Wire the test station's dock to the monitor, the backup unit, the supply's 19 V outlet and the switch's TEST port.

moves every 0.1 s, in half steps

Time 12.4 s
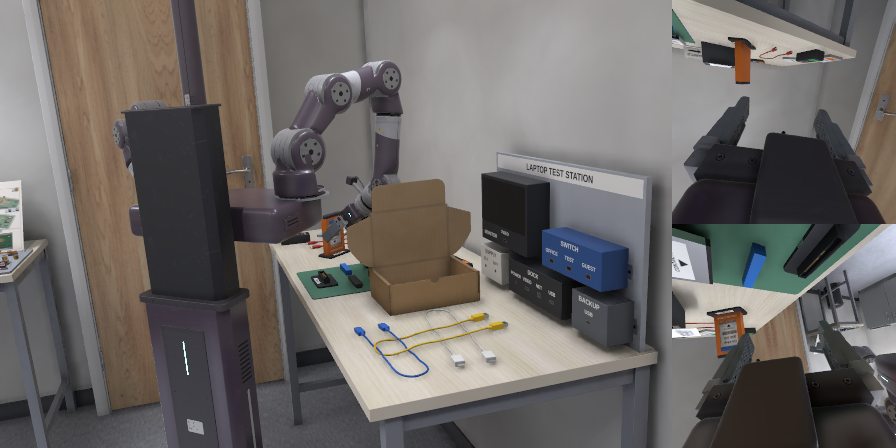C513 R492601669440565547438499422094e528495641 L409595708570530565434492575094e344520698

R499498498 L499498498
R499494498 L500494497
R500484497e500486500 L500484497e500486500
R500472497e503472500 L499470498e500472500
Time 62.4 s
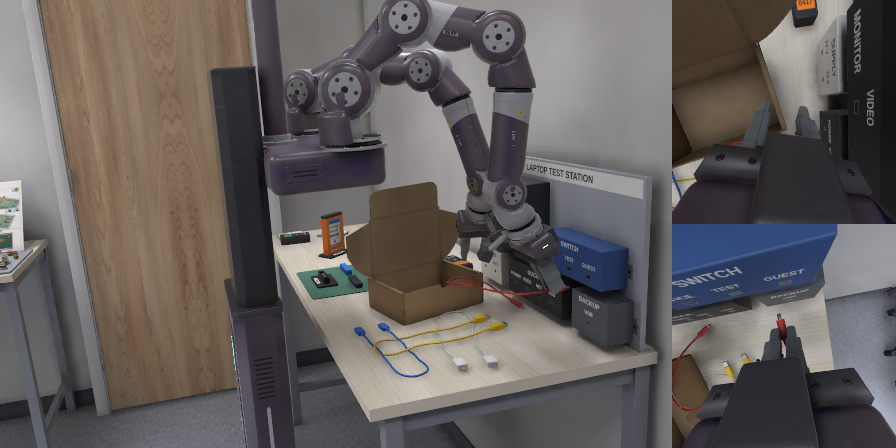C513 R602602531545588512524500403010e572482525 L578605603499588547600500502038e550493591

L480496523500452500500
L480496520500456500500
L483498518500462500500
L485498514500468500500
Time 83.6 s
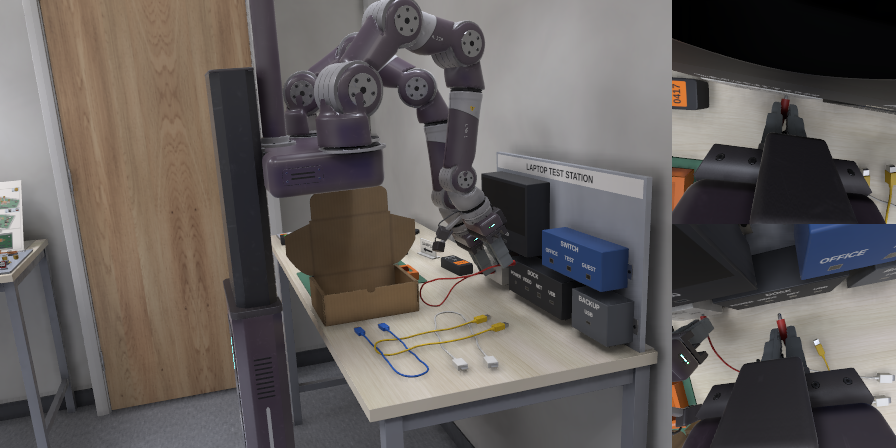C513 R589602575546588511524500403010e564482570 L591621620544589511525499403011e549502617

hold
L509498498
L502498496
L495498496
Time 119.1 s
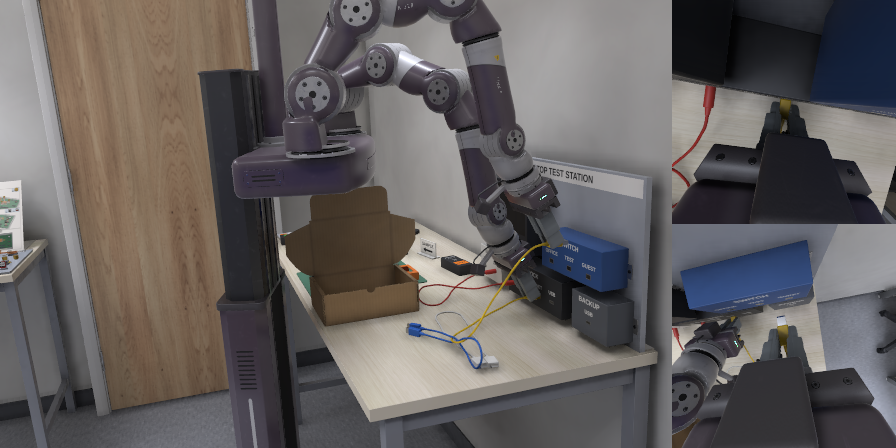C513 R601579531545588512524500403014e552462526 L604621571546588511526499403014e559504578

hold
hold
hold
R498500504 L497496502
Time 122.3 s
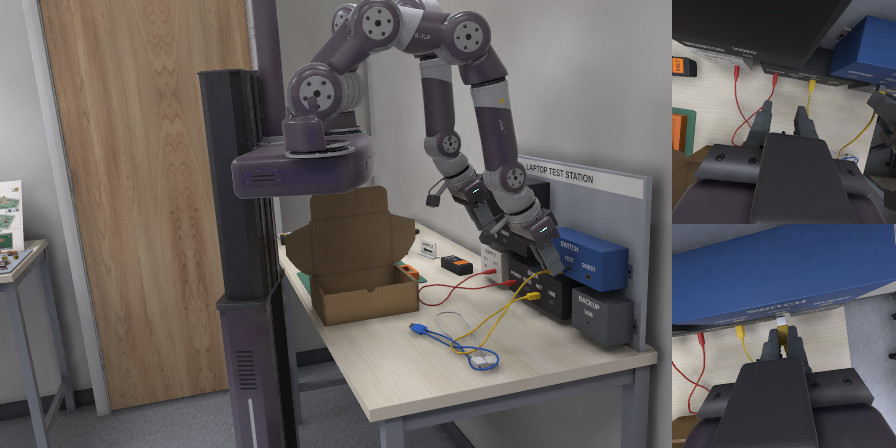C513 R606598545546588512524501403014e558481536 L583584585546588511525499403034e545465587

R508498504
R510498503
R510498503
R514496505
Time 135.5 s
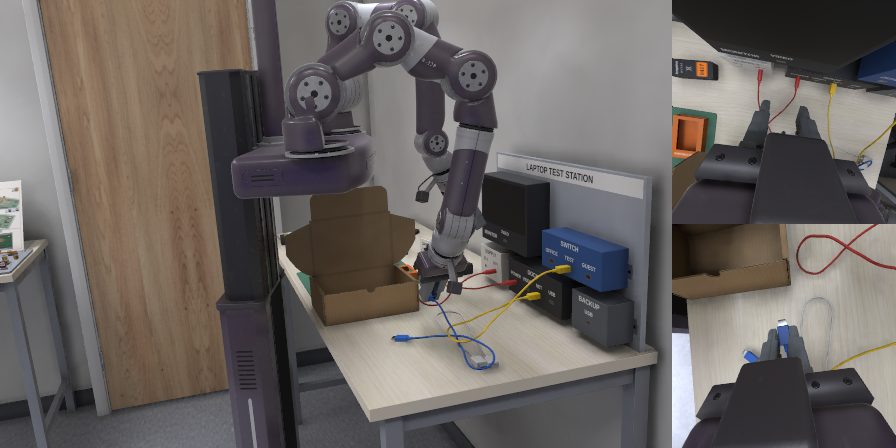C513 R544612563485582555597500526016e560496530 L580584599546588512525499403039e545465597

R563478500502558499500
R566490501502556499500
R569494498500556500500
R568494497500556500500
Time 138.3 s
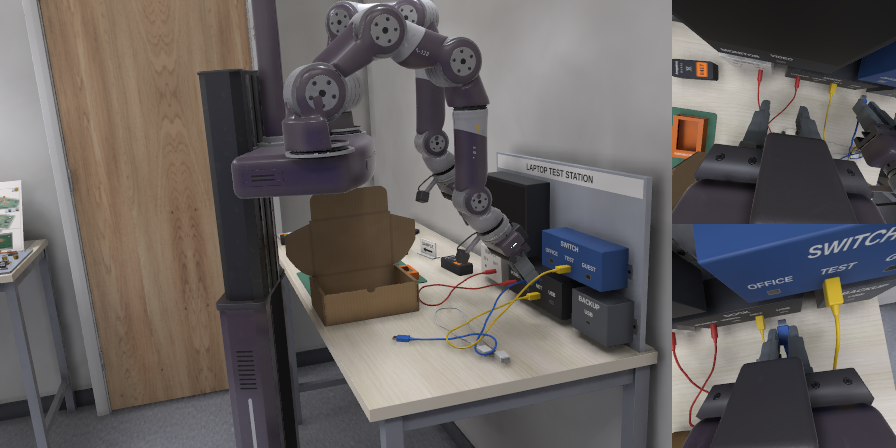C513 R598606559556581514525500403016e556491548 L580584600546588512525499403039e545465597

R499498498
hold
hold
R500514500
R503530500
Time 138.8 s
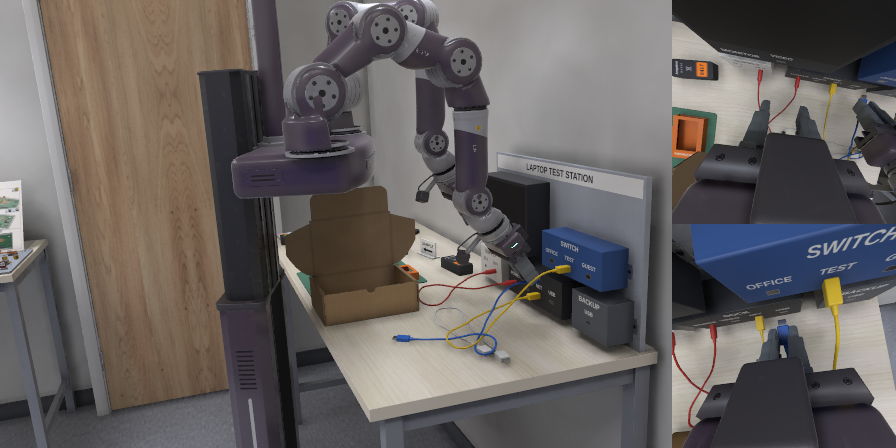C513 R598607559556582514525500403016e557492548 L580584600546588512525499403039e545464597

R506542501
R507544502
R508540504
R510534503
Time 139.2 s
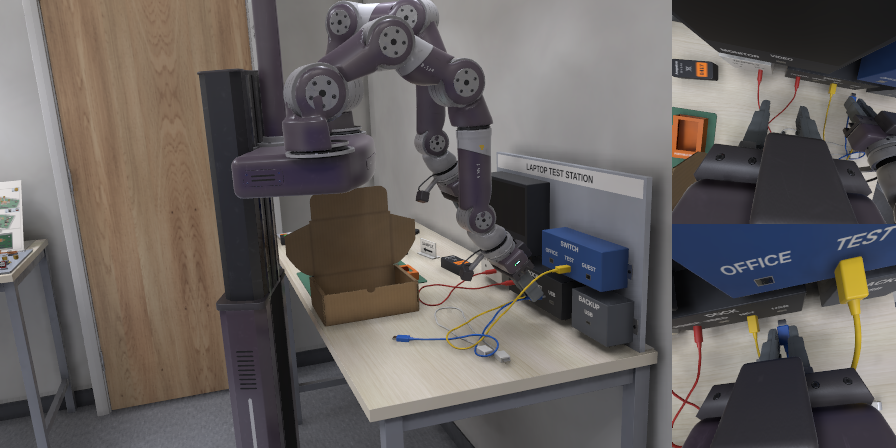C513 R601617559556581514525500403016e558501548 L580584600546588512525499403039e545464597

R512522503
R514512505
R512504503
R512498503
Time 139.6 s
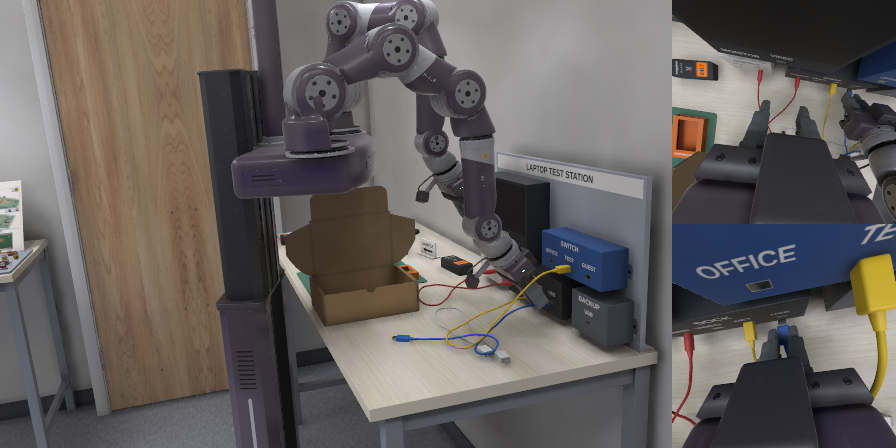C513 R604620560556581514525500403016e558505548 L580584600546588512525499403039e545464597

R510498503
R510498503
R514498505
R516498505
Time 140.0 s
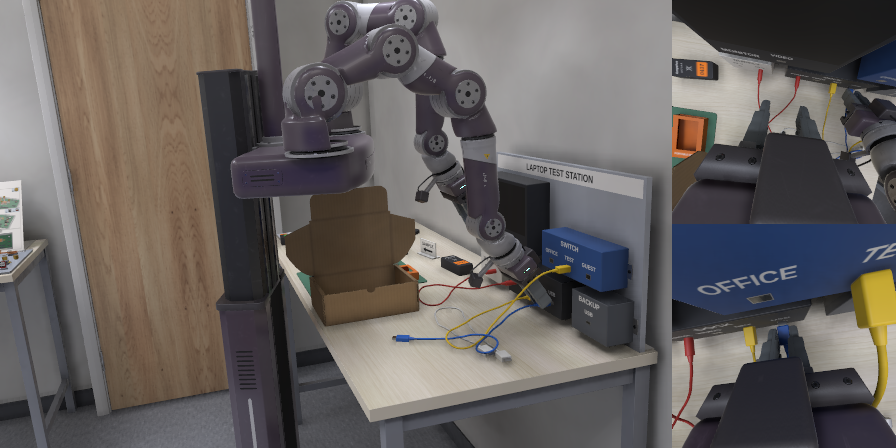C513 R605620560556582514524500403016e559506548 L579584599546588512525499403039e545465597

R516498505
hold
hold
R518498507503500490500
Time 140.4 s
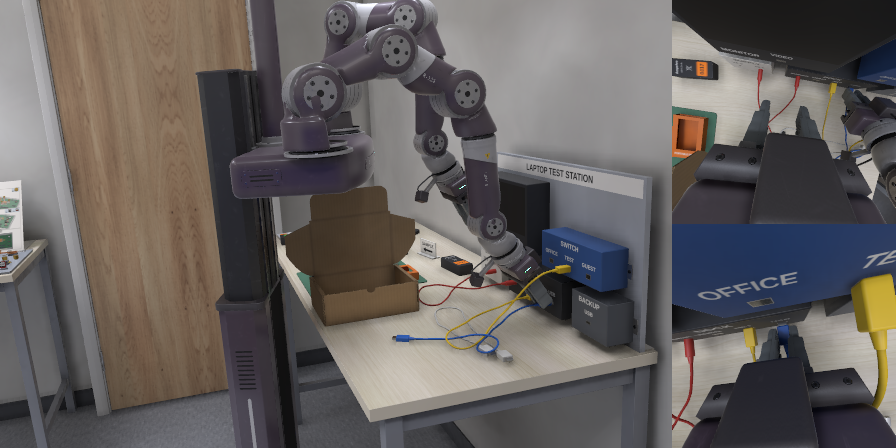C513 R605620560555582514525500403016e559506548 L579584599546588512525499403039e545465597

R520500507505500486500
R523498508502500493500
R523496508499498506500
R526496508497500510500
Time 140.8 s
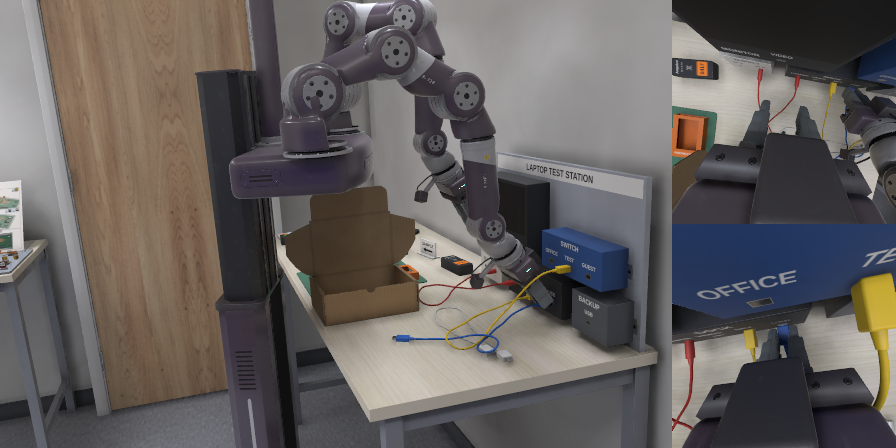C513 R606620561556582515525501403016e559506548 L579584599546588512525499403039e545465597

R523496508497500510500
R522496506500500497500
R522498506504500485500
R522498506504500485500
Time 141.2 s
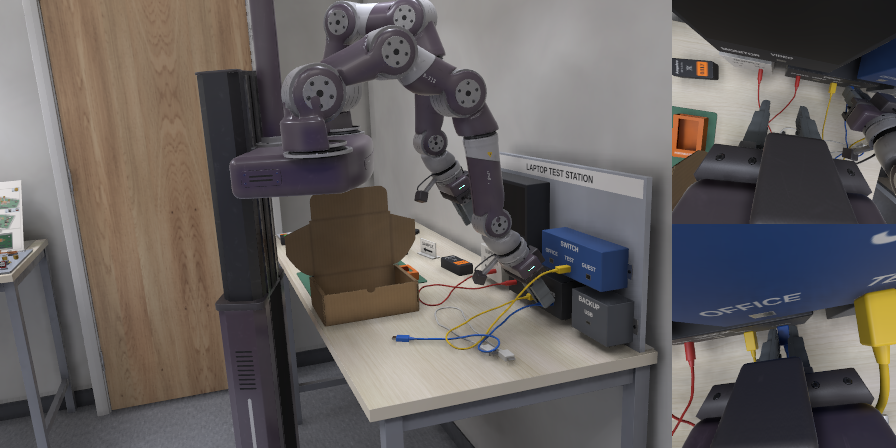C513 R607620561553584514524500403016e559506548 L579584599546588512525499403039e545465597

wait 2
R523496508
R525494506
R519494506
R512494503502500496500
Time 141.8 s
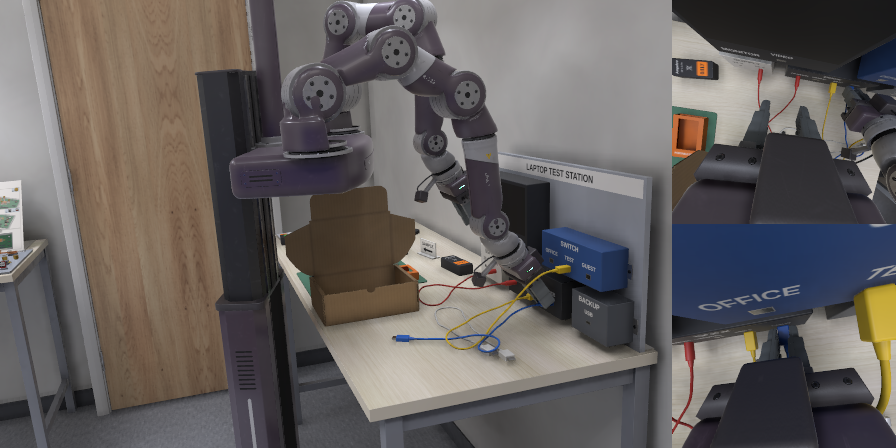C513 R607620561555582514524500403016e559506548 L579584599546588512525499403039e545465597

R504496502
R498496501500500497500
hold
R498496501
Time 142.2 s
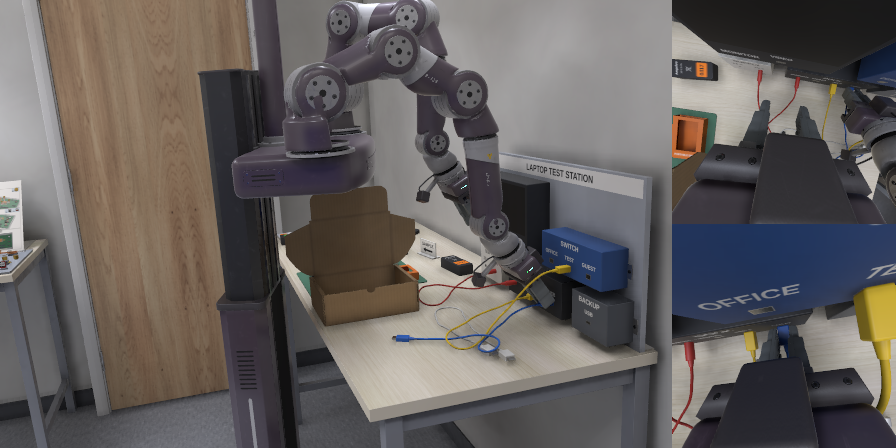C513 R607620561555582514524500403016e559506548 L580584600546588512525499403039e545465597

hold
hold
hold
R501496502502500499513
hold
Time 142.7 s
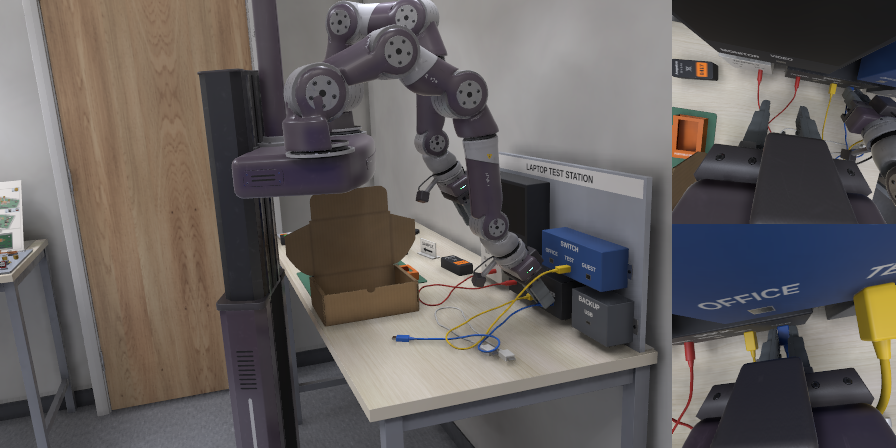C513 R607620561556582514524500403016e559506548 L580584600546588512525499403039e545464597

hold
hold
R494496499
R488480497
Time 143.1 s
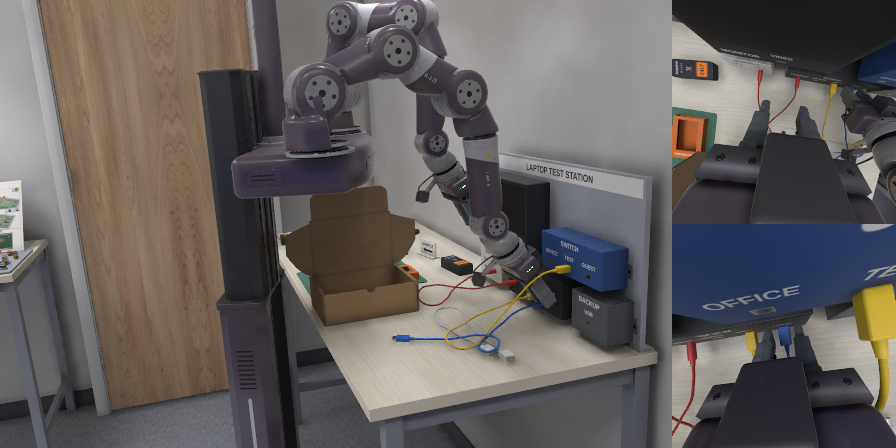C513 R606620561556582515525501403029e559505548 L580584600546588512525499403039e545465597

R479460496500498500500
R466446495500492500500
R455440494500482500503
R445450494500466500500
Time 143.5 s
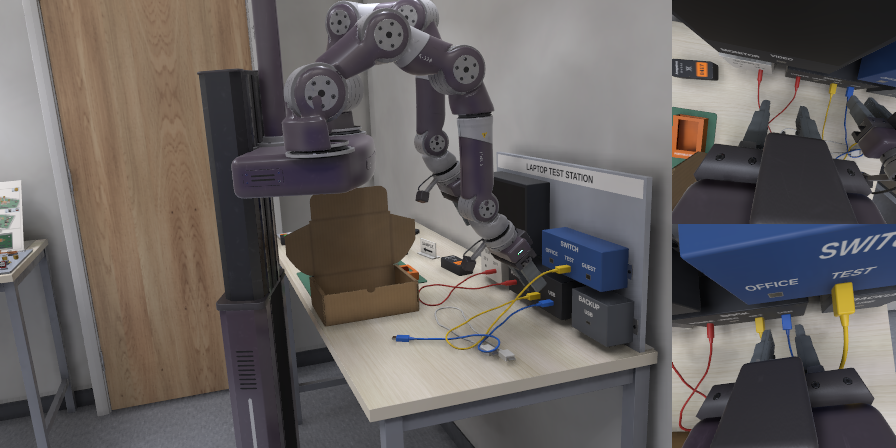C513 R599608560555581520534500406032e558494546 L580584600546588512525499403039e545465597

R439466496500452500500
R438482497500446500500
R440494500500444500500
R440500500501442502500
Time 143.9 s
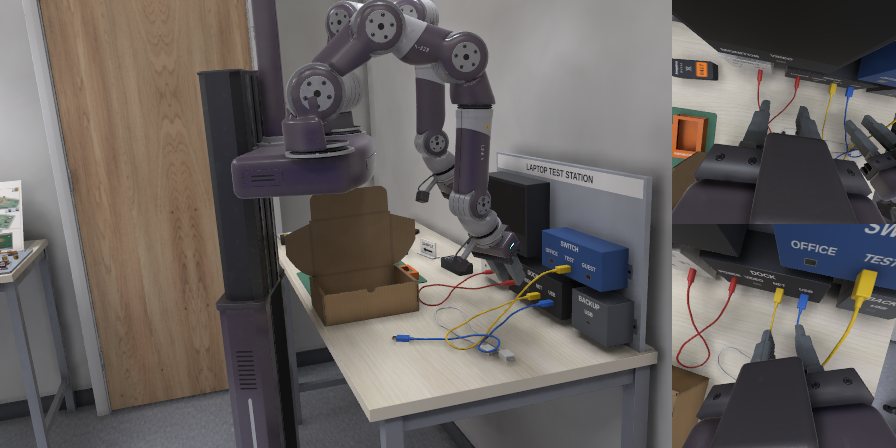C513 R587605559543582538567500426032e557489537 L580584599546588512525499403039e545465597

R442500499501442502503
R442500499500442500500
R440500497500442500500
R439500496501444502500
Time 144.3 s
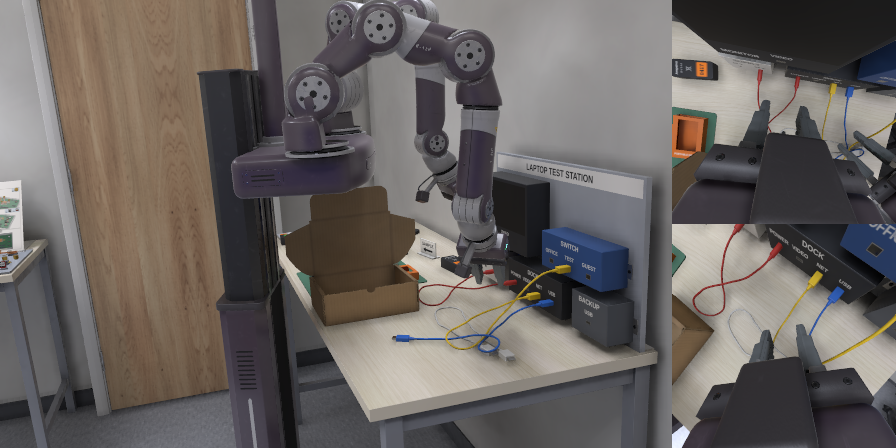C513 R575605558524582552591500459035e558489528 L580584599546588512525499403039e545465597

R439500496501444502500
R439500496500442500500
R438500494500442500503
R440500493500444500500
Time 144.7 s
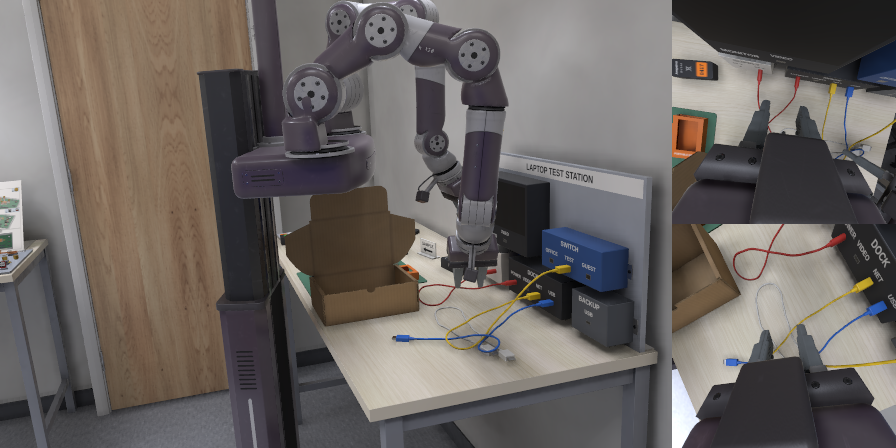C513 R563605557501582558600500499038e560489523 L580584599546588512525499403039e545465597

R441500492500444500503
R441500492500444500500
R441500492500444500500
R440500490498444501500
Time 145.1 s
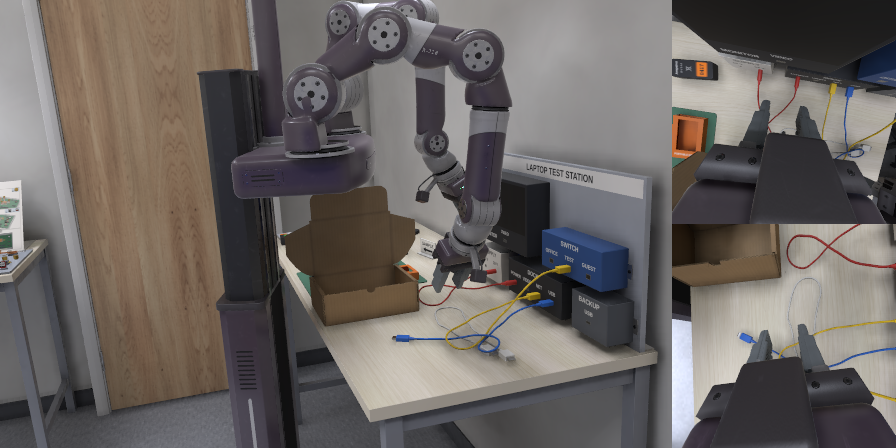C513 R552606555481582554594499535039e562489523 L580584599546588512525499403039e545465597

R442498489498444501500
R444498489500446500500
R447500490501450502503
R454500489500456500500
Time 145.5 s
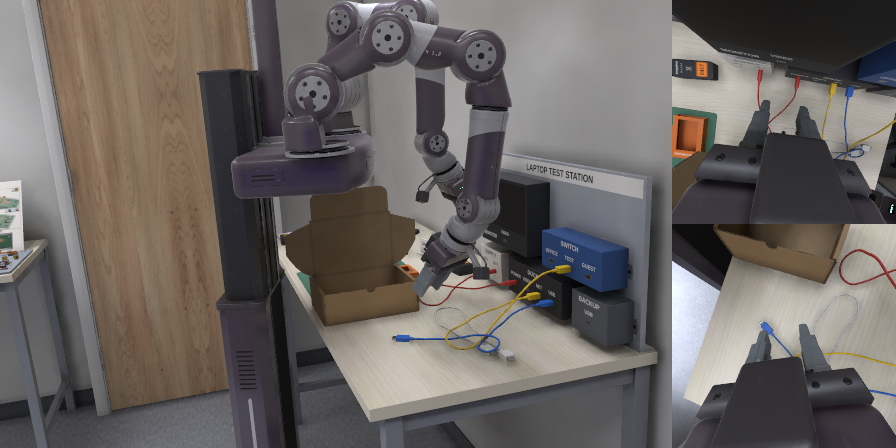C513 R539606552459582541570500571042e563489527 L580584599546588512525499403039e545465597

R458500491500460500500
R464498492500466500500
R470498493498470501500
R476498495498478501500
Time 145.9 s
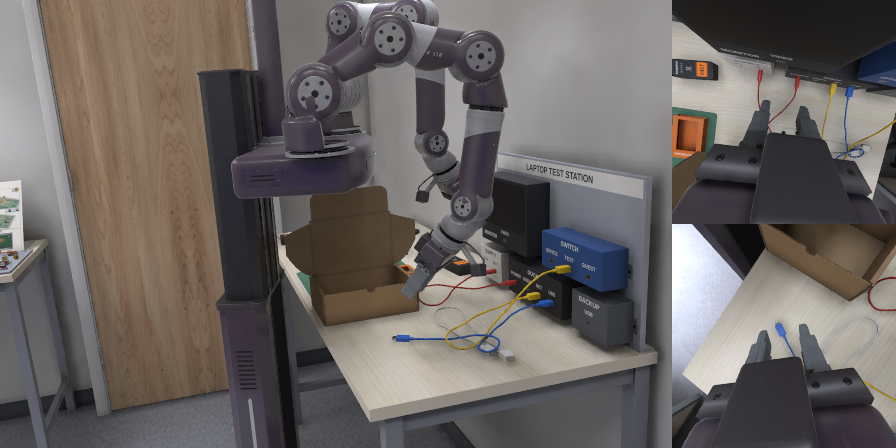C513 R532606550451582529551500586042e563489532 L580584599546588512525499403039e545465597

R482500496500484500500
R490500497500490500500
hold
hold
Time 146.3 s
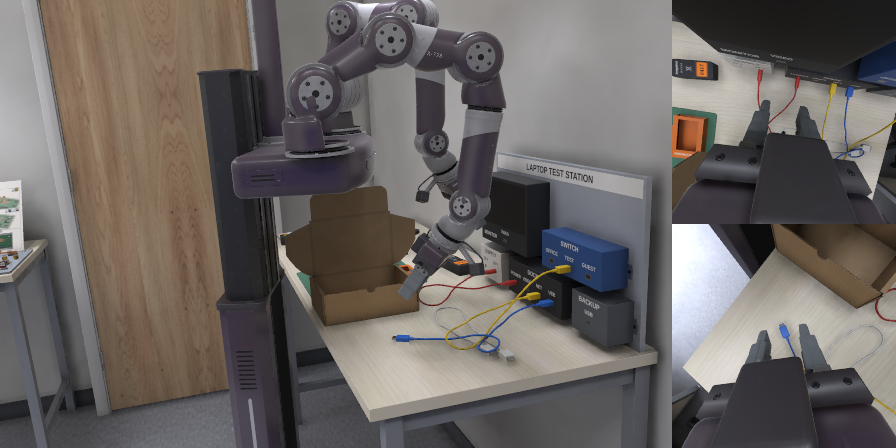C513 R531606550449582526546500589042e564490534 L580584599546588512525499403039e545465597

hold
hold
R490518500500494500500
R484540499500488500500
R482558499500486500500
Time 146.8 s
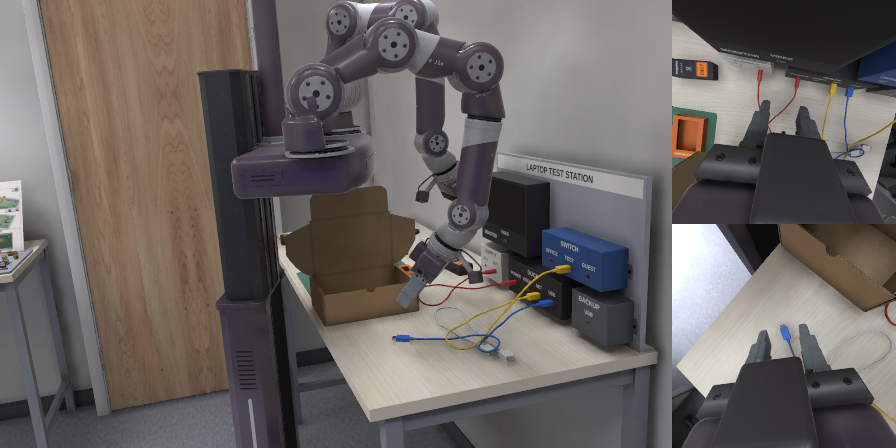C513 R529612549447582523541500591042e564494535 L580584599546588512525499403039e545465597

R484568499500488497500
R489568498500492497500
R494560499500496500500
R497550500
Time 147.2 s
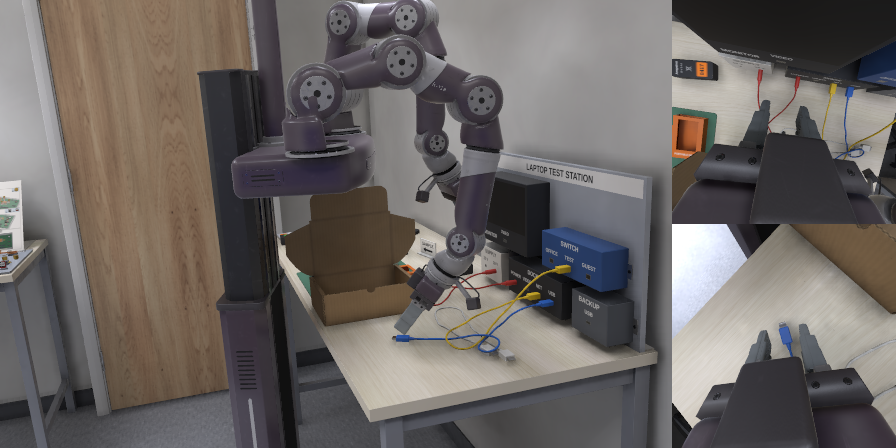C513 R527624549446581521536500593042e564508537 L580584600546588512525499403039e545464597

R499538498
R499524498
R498514501
R498508501
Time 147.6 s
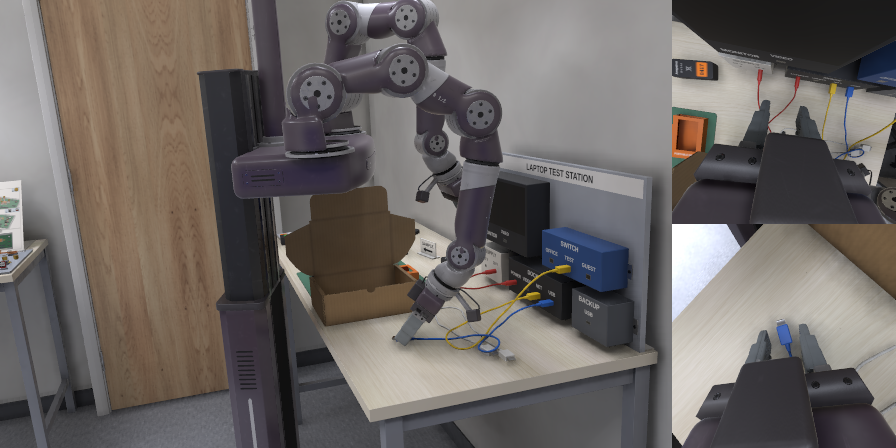C513 R527631549446581521536500593042e563515537 L580584599546588512525499403039e545465597

R498506501
R498506501499500498500
hold
hold
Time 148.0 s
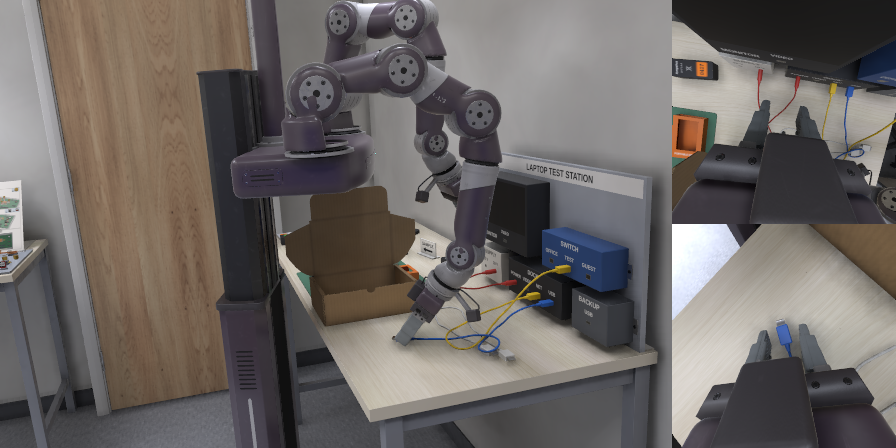C513 R527631549446582521536500593042e563515537 L580584599546588512525499403039e545465597

R500504500499500498460
R500504500499500498460
R497504500500500500461
R496504501500500500500 L497498500500502500500
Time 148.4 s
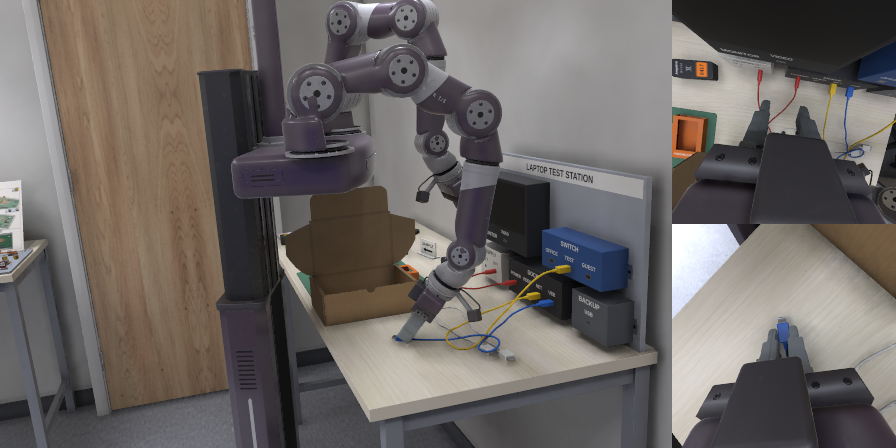C513 R528631549446582521536500593016e563515537 L580584600546588512525499403039e545465597

L495500496500510500500
L491502492500520500500
R496502501 L489506486500528500500
R496498501 L487508482498536501497
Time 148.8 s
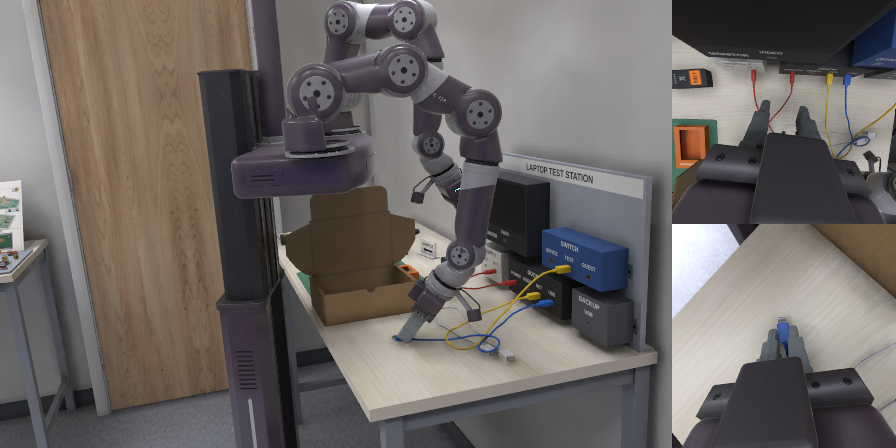C513 R528631549447582521536500593016e563515537 L578585597547588504509500400038e544465598

R500484500500504500500 L484510479498544501500
R507466500500510500500 L482510479498550501500
R513448498500516500500 L479510476500552500500
R516438498500520500500 L481510474500552500497
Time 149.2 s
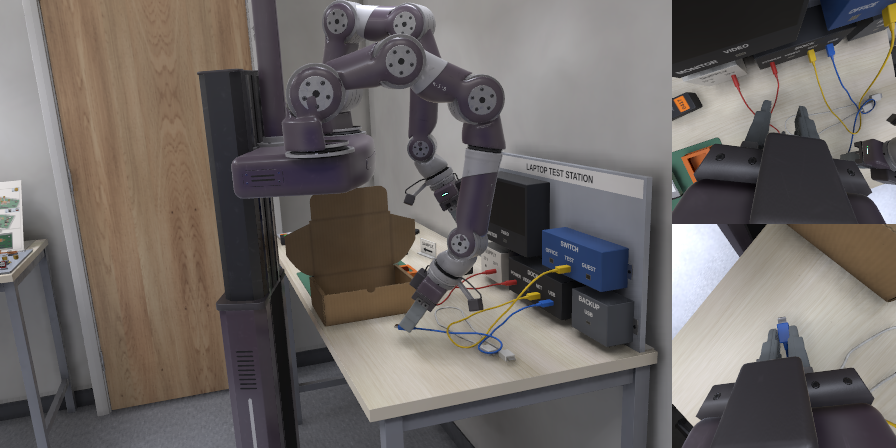C513 R529625549448582524542500591016e564508535 L575587593546588489477500403036e544467601

R522428496500526500500 L480512473498552501500
R525418494501530502500 L478512474498554501500
R528414491500536503500 L478512477498554501500
R533416490500542503500 L476512478497554500496
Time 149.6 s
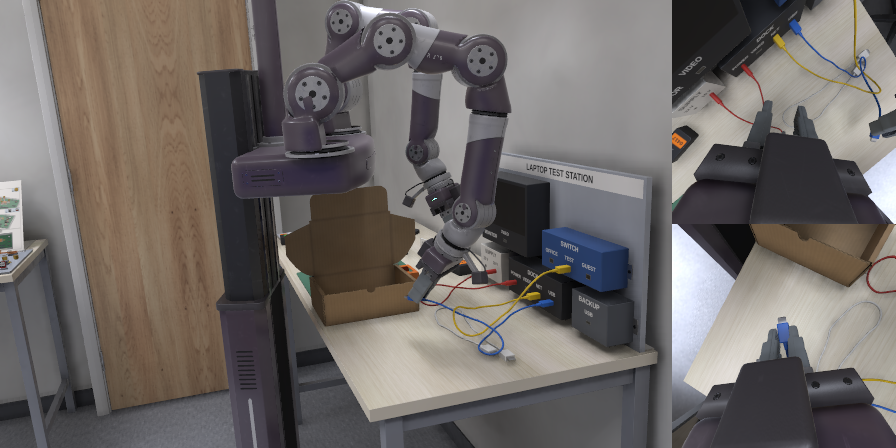C513 R536606547457582536564500577016e563491526 L571591587537588471438500422029e546470604

R536420488501546502500 L476514481497554500500
R538424484501552502500 L474518485498552501500
R540430480501554502500 L473520490498552501500
R539436478501554502500 L471522494498554501497
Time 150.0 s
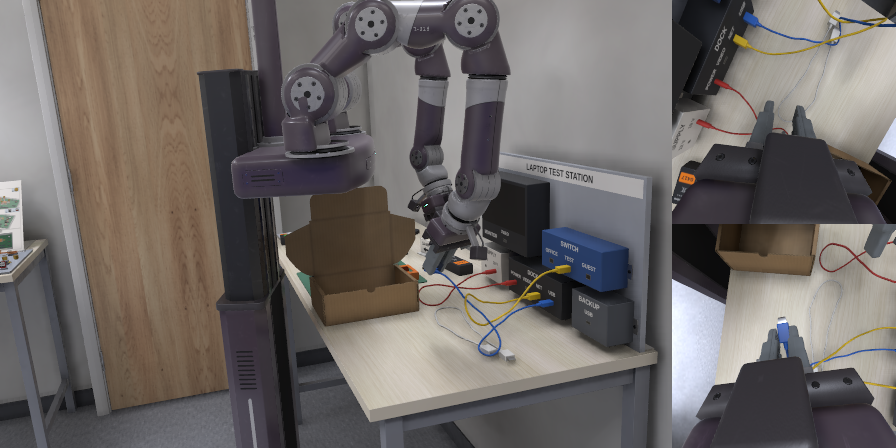C513 R544590543473582550588500547016e559476515 L565595584522588459412500452026e551474608

R540438477500556500500 L470526497500554500500
R540438477500556500500 L470528500500554500500
R539440478500556500500 L470526503498552501500
R539444478500556500500 L471526502498552501496
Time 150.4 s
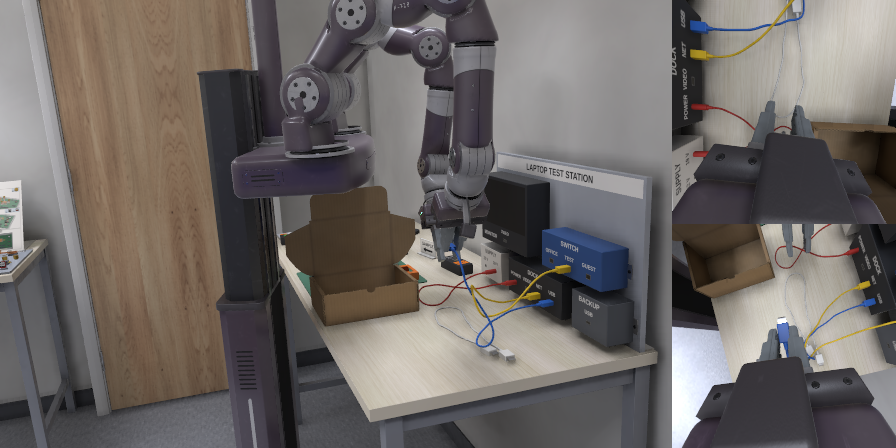C513 R553578538496582557600500508016e550463507 L560601584505588453401500489022e556480611

R538448477501556502500 L471524502499550498500
R535452476501554502500 L474522502499548498500
R532454476500554500500 L475520504500542500500
R530458477499554498500 L480520503500536500500
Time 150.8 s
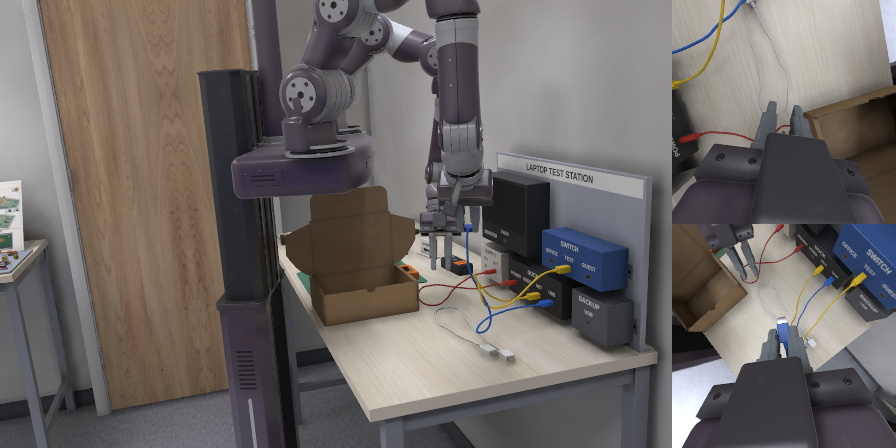C513 R561568532519582554594500467016e542453505 L554607584489588454403500523022e561486611

R527462480500550500500 L482516503500532500500
R523466480500548500500 L484512505500526500497
R521470482500544500500e466474515 L487510502500520500500
R518474484500538500500e469480516 L490508503500516500500
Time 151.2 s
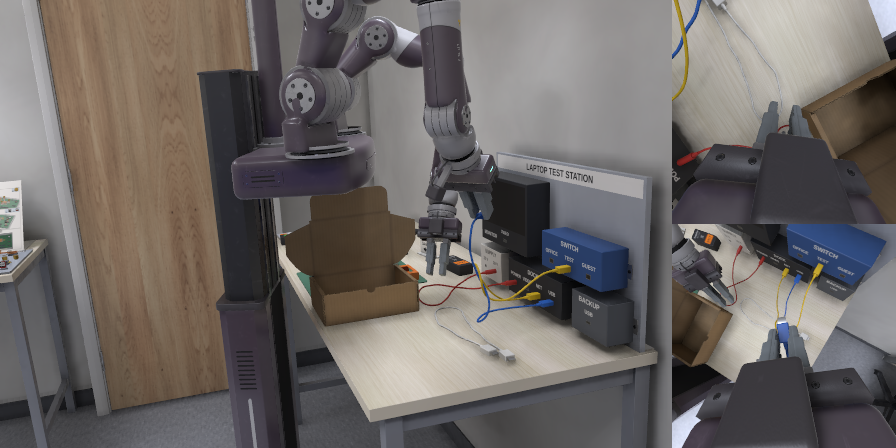C513 R566561528536582545578500437016e534446507 L552610584481588457409500541019e563489610

R515478486500530500500
R512482489500526500500
R508486491499520498500 L497498500500500500500
R505488494499514498500
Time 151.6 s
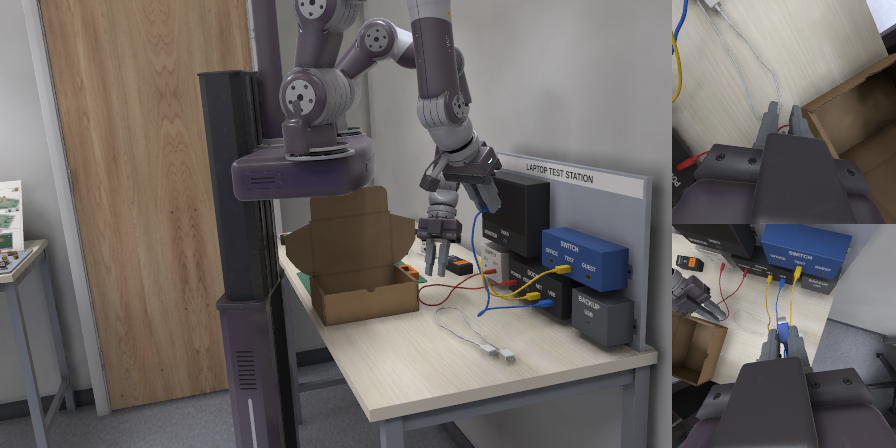C513 R569557526543582537565500424016e530443510 L551610585480588458410500543019e563490609

R500492497500508500500
R500496500
hold
hold
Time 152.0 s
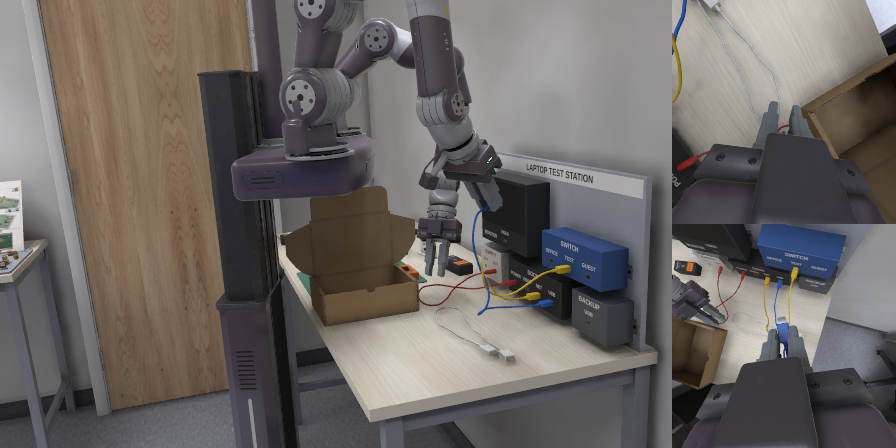C513 R569557525544582537564500423016e529442511 L551610585480588458410500543019e563489609

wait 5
R497500502
hold
R497498502
hold
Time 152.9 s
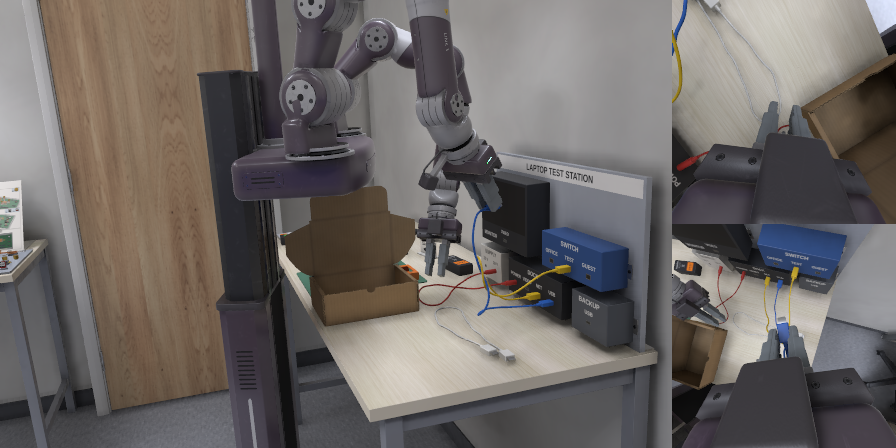C513 R569557526544582537564500423016e529442511 L551610585480588458410500543019e563489609

hold
Re509496496 L497516500
L498536497
L498550497
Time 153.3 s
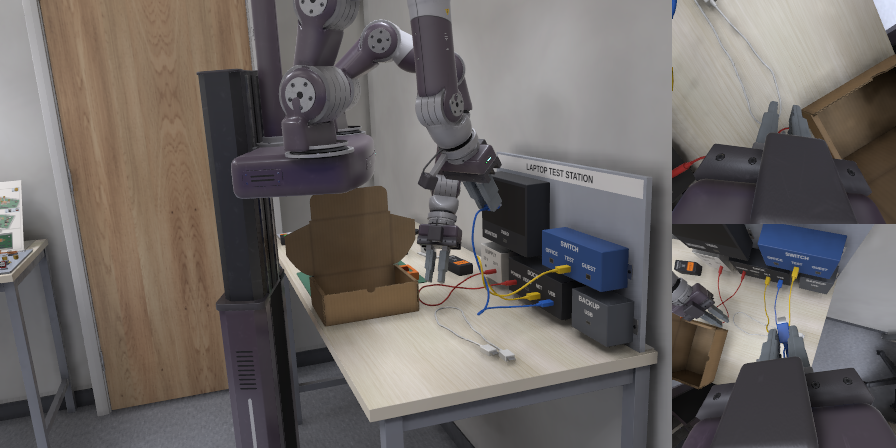C513 R569557526544582537564500423016e530442510 L551615584480588458410500543019e564493609

L499556498
L497554500
L497548500
L498540501
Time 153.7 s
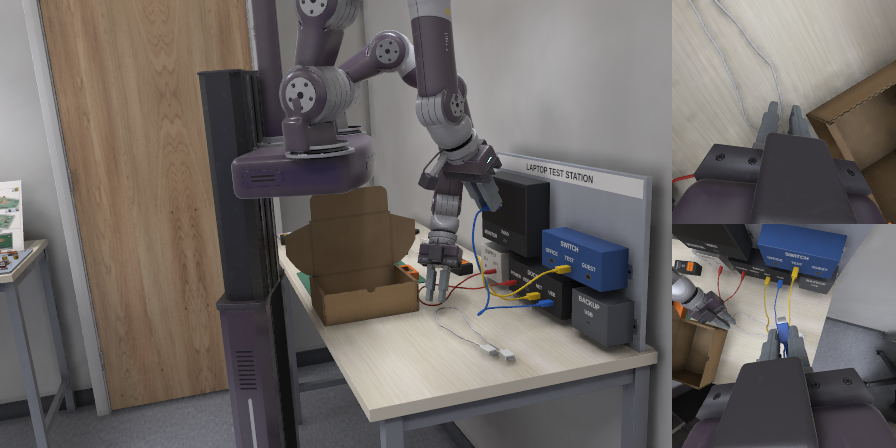C513 R569557526544582537564500423016e530442510 L551627584479588458410500543019e564505608

L498532501
L498520501
L500510500
L498504501
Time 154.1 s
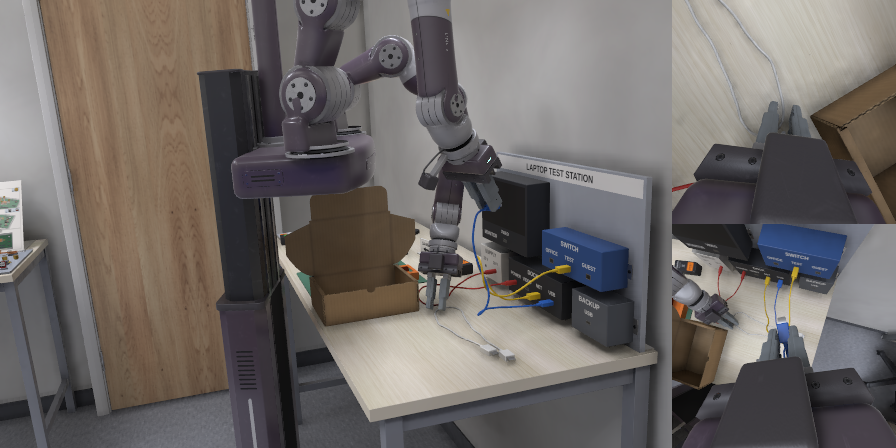C513 R569557526544582537564500423016e530442510 L551631584480588458410500543019e564510608

L498504501
hold
hold
hold
L498500501500500500481
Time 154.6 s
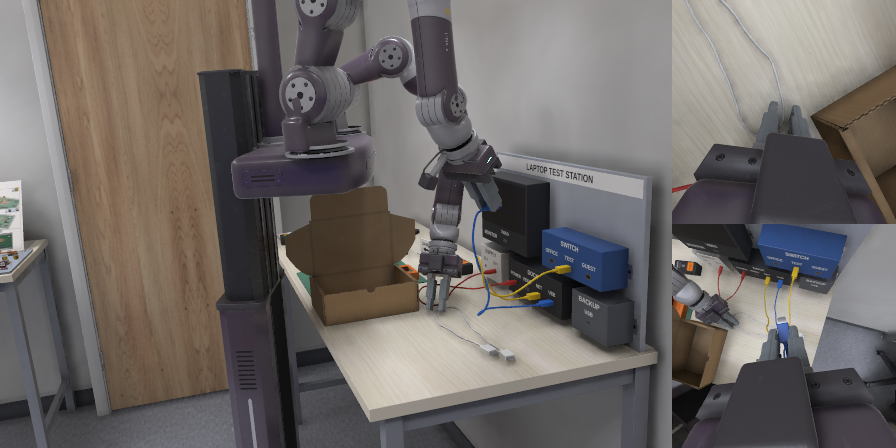C513 R569557526544582537564500423016e530442510 L551631584480588458410500543019e564511608

hold
L498498501
hold
hold
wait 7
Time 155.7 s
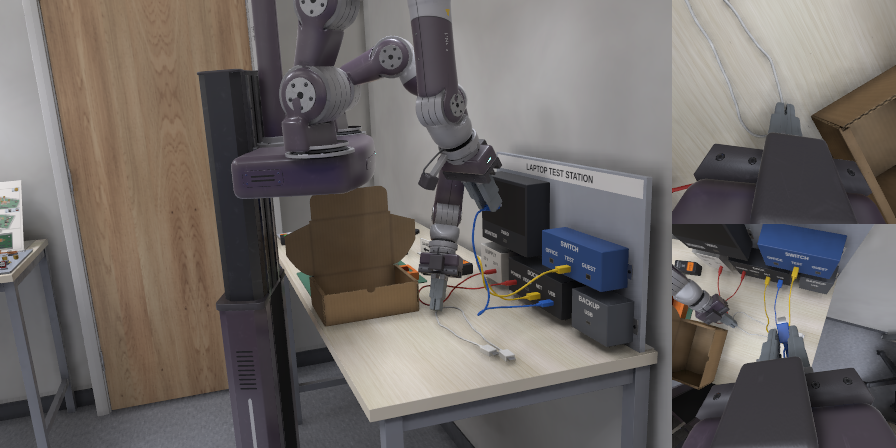C513 R569557526544582537564500423016e530442510 L551631584480588458410500543002e564511608

L497486502
L498472504
L499460506
L500450507
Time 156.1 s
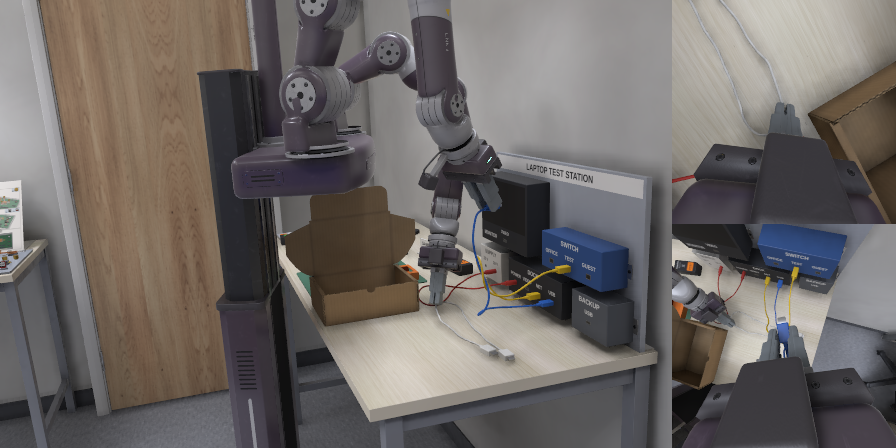C513 R569557526544582537564500423016e530442510 L551626584480588458410500543002e564506609

L501440514
L502436523
L507448542
L511466562
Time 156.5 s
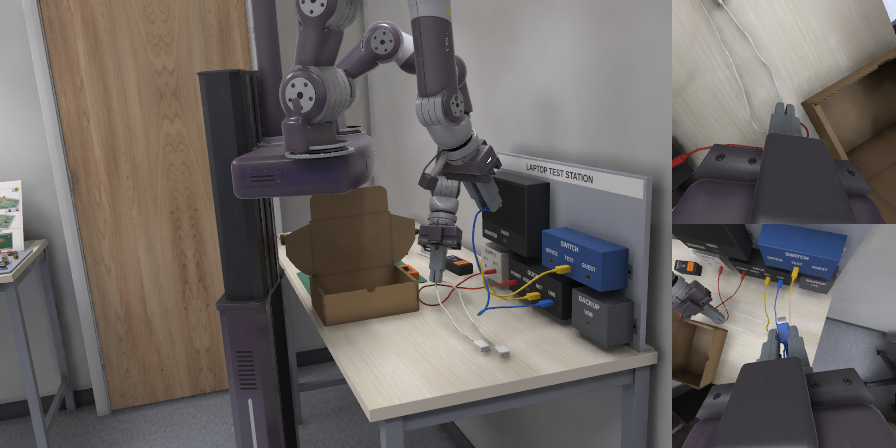C513 R569557525544582537564500423016e531442510 L552614590481589458410500543002e565494614

L517484572
L518494577
L516500578
L518500577500500500500
